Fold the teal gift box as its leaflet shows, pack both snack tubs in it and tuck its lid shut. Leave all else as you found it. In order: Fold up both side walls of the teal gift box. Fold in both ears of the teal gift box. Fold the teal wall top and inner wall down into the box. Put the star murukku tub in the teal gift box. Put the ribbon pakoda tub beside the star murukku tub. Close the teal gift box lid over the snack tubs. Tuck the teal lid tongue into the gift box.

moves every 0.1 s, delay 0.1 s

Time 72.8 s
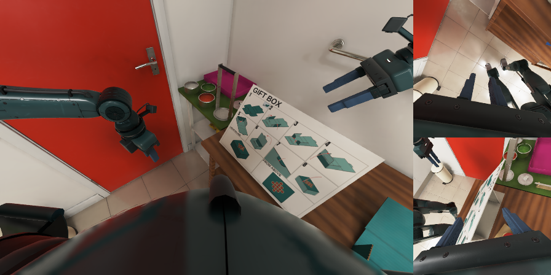C550 R590562333444579524543502590088e632542248 L454605314509600499581492443030e382530287 E505550

R544536510499514497500
R541541510499515497500
R537543510499515498504
R532547511499515498500
R526550511499514498500
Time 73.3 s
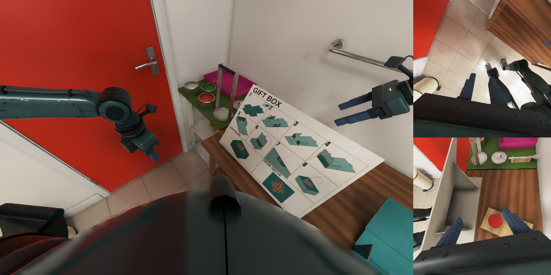C550 R612583338456582536566502575092e633545243 L454605314509600499581492443030e382530287 E505550

R517553512499514497500e499506503
R507553512499514497500e498507506
R492552512499511498500e496513510
R481547510500506499500e494518512
R485527506500503500500e496511507
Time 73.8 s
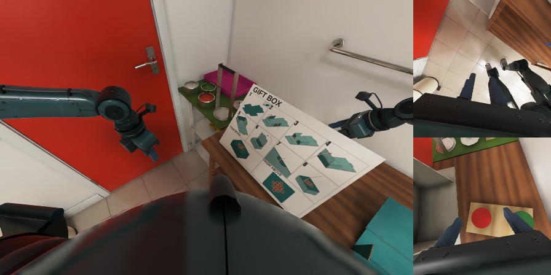C550 R616612344469585543581500558092e631551248 L454605314509600499581492443030e382530287 E505550

R494508502500501500500
hold
hold
R502511499500500500497
R503523498500500500496
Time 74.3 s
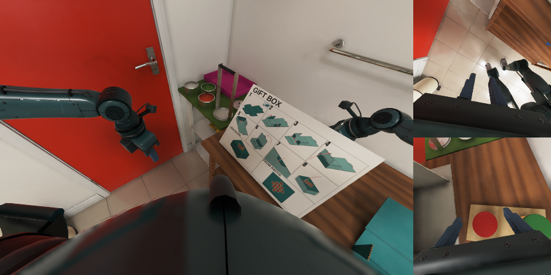C550 R614617345470585544582500557092e631553249 L454605314509600499582492443030e382530287 E505550

R502528498
R500527499500500500492
R500522500
R500517501
R500509500
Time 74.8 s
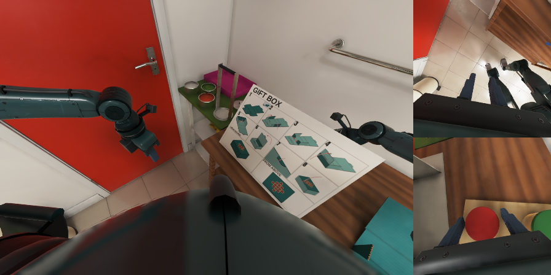C550 R614631345470585543582500557080e629558251 L454605314509600499581492443030e382530287 E505550

R500503500
hold
R500500500500500500482
hold
hold
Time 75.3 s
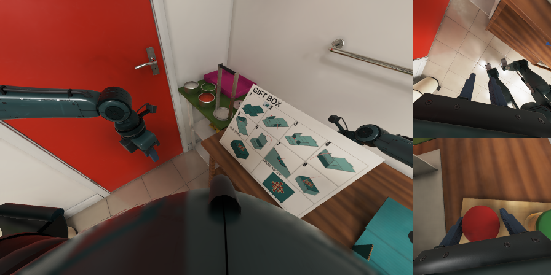C550 R614633345470585544582500557069e629558251 L454605314509600499582492443030e382530287 E505550

hold
R500500500500500500490
hold
hold
hold
R500489500
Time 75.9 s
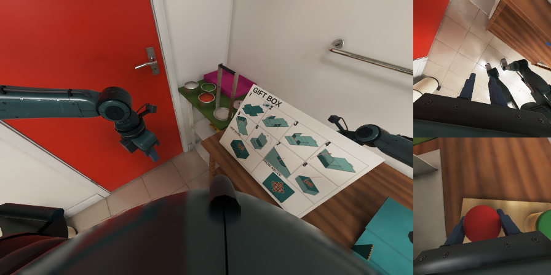C550 R614633345470585544582500557065e629558251 L454605314509600499582492443030e382530287 E505550

R502478497
R510471484
R518469470500499500500
R520471461
R518475458500498501500
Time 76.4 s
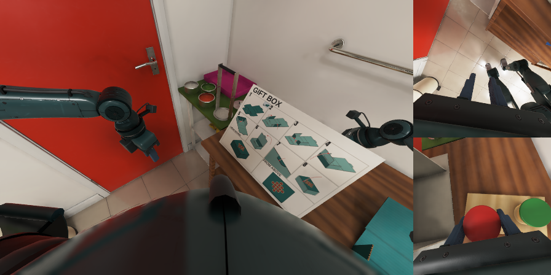C550 R621618333470585544582500557065e633548238 L454605314509600499581492443030e382530287 E505550

R517478455
R515480453500498500500
R511483451
R508485448499498500500
R506487446e490470461
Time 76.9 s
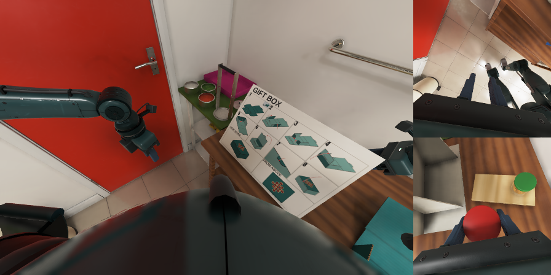C550 R628607307469585543580499560065e633529216 L454605314509600499582492443030e382530287 E505550

R504489444
R500491444500498501500
R498493442
R495495443500498500500
R492498442
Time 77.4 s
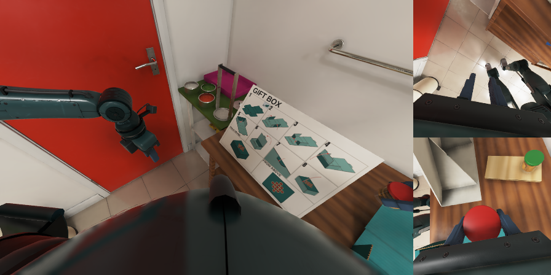C550 R628603275467585542579500562065e622516193 L454605314509600499582492443030e382530288 E505550

R489502443499498500500
R486506445
R482512449
R477518452500498500500e474496476
R471523461
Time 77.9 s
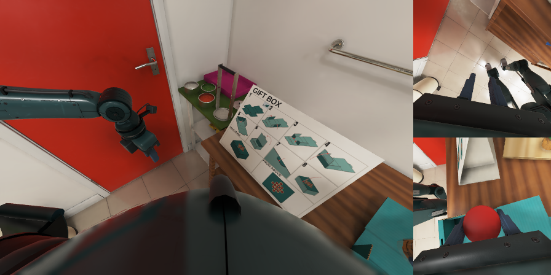C550 R618608246466585541577500564065e606511175 L454605314509600499582492443030e382530288 E505550

R469525471
R480516485
R494505495
hold
R500500500
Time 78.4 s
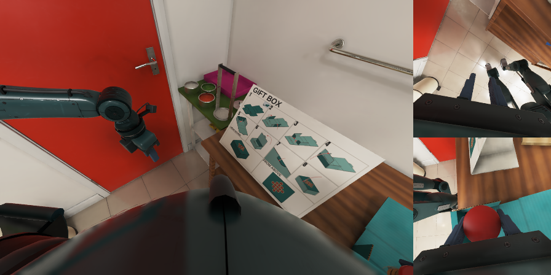C550 R609614238466585541577500564065e603512172 L454605314509600499581492443030e382530287 E505550

R500503501
R502515501
R504527500
R503533499
R501532500
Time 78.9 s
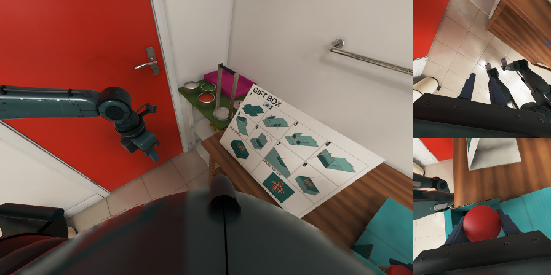C550 R610625238466585541576500564065e608519174 L454605314509600499581492443030e382530287 E505550

R500525500
R500519500e510511507
R500511500
R501506500500500500510
hold
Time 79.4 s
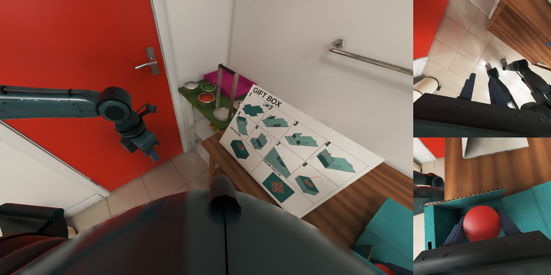C550 R610634238466585541576500564065e612526176 L454605314509600499582492443030e382530287 E505550

hold
hold
R500500500500500500507
hold
hold
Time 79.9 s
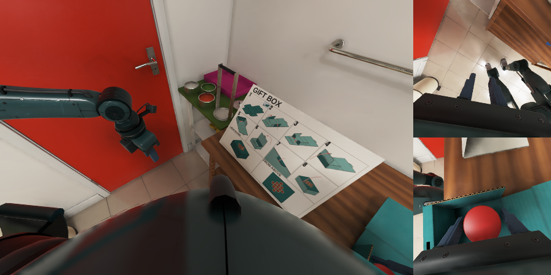C550 R610634238466585541576500565082e612526176 L454605314509600499582492443030e382530287 E505550

R500499500
hold
hold
hold
R500488499
R500475499500500500503
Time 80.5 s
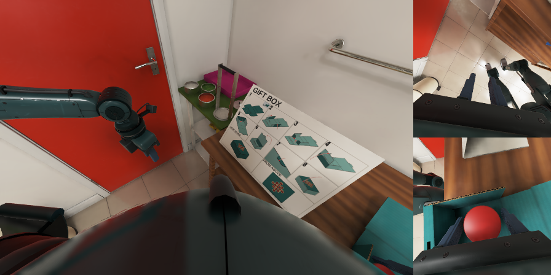C550 R610632238466585541576500565082e611524175 L454605314509600499581493443030e382530287 E505550

R499465500
R500461504500501500500
R506470523499503500500e501480508
R512482543499506500500e521489525
R516490552498509500500e528494533
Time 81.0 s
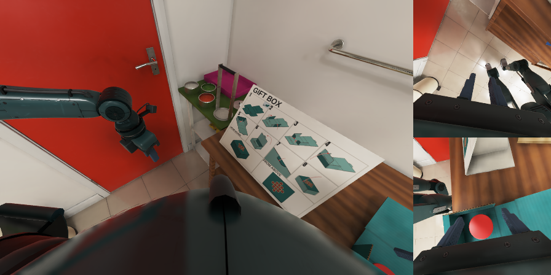C550 R613616248468586541580500561085e611513179 L454605314509600499581492443030e382530288 E505550

R519493552498512500503e527496536
R519494552498513500500
R520495553498514500504
R521496553498514499500
R521497553498514499500
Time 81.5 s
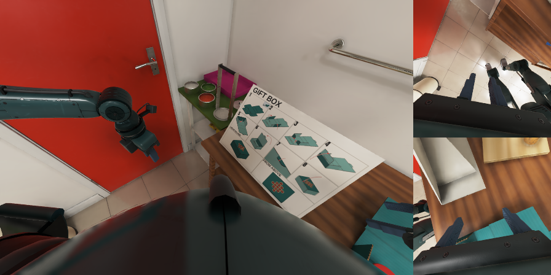C550 R624613277479588543592502540089e624512200 L454605314509600499581493443030e382530287 E505550

R521498552498513499500
R521499552498513499500
R519499553498514499500
R516500553498514499503
R515500554498513499500
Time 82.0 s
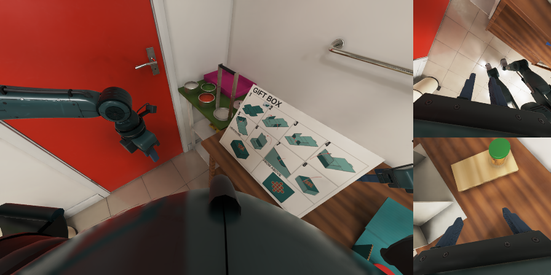C550 R635612306492590542599502515092e633522219 L454605314509600499581493443030e382530287 E505550

R515500554498513499500
R514501553497514499500
R514502554498515499500
R513504555498515498500
R512505555498513498500
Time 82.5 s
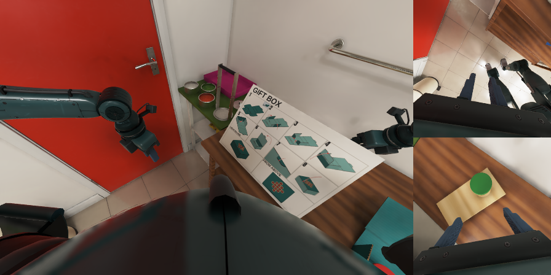C550 R642614335503592538599501489092e631558240 L454605314509600499582493443030e382530288 E505550

R512507554499508499500
R511509550
R506506531
R502500510500499498500
R501498501
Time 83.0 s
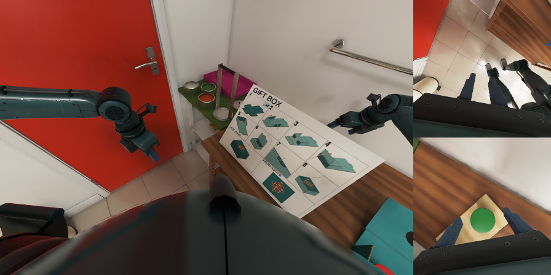C550 R647618355506593537598501482092e621566263 L454605314509600499581492443030e382530287 E505550

hold
hold
hold
R501499500
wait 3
R497510499
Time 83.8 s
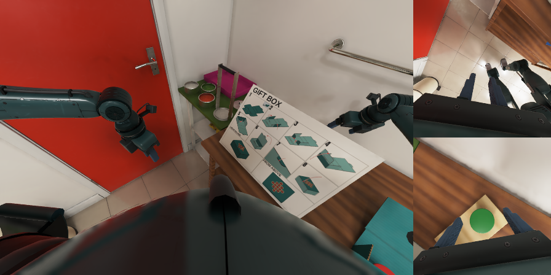C550 R647617355507593537598500482092e621566263 L454605314509600499581492443030e382530287 E505550

R495522498500500500496
R497528499
R500527500500500500492
R499523500
R500517499
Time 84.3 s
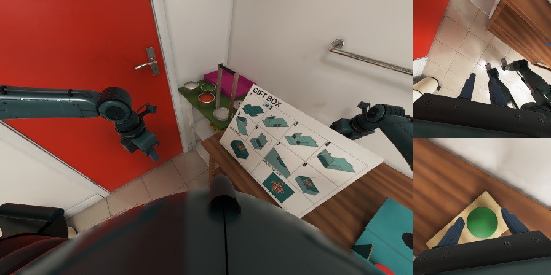C550 R645630355507593537598500482080e618571263 L454605314509600499581492443030e382530287 E505550

R500509500
R500503500
R500500500
R500500500500500500482
hold
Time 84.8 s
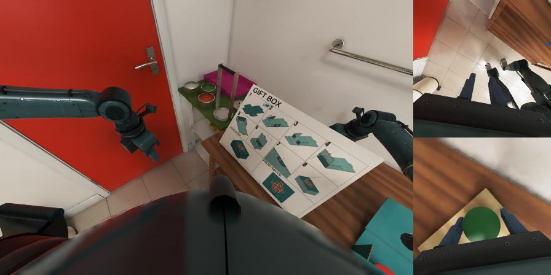C550 R645633355507593537598500482079e618571264 L454605314509600499582492443030e382530287 E505550

R500500500
hold
R500500500500500500490
hold
hold
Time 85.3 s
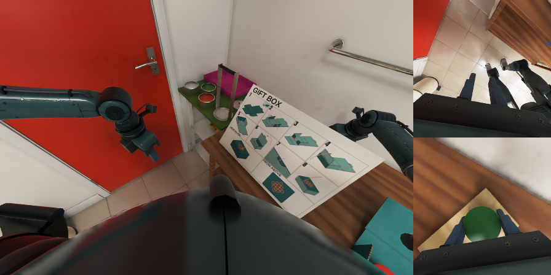C550 R645633355507593537598500482064e618571264 L454605314509600499582492443030e382530287 E505550

hold
R500489500
R499477499500499500500
R492467495500491500500e513486489
R483462492500483500500
R478461490500478500500
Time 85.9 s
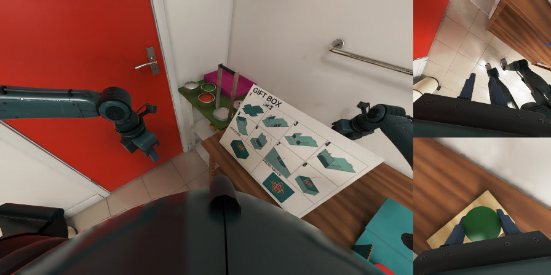C550 R643622353504593537600500491064e623566259 L454605314509600499582492443030e382530287 E505550

R474462488500475500500
R472465486500474500500
R470467485499475500500
R467470484499479501500
R468474484500483501500
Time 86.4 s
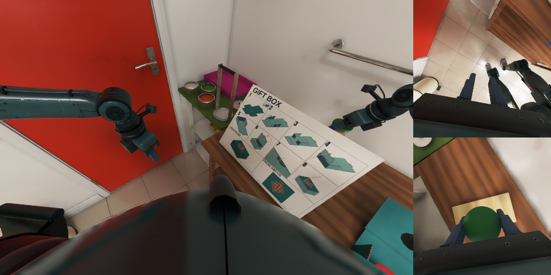C550 R628602346487593535593499536064e628560252 L454605314509600499582492443030e382530288 E505550

R480485489500490501500
hold
hold
hold
hold
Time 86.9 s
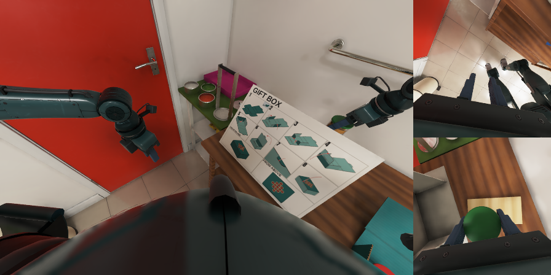C550 R621597343482593533588500547064e629559250 L454605314509600499581492443030e382530287 E505550

B499498497
B496494491
B494490485
R501500499500500500500 B491486479
B489483474
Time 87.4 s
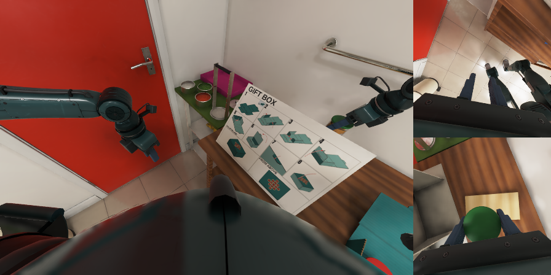C550 R621597343482593533588500547064e630559248 L454605314509600499581492443030e383530288 E505550

B487479468
B485476463
B482473458
B480471455
B479469452
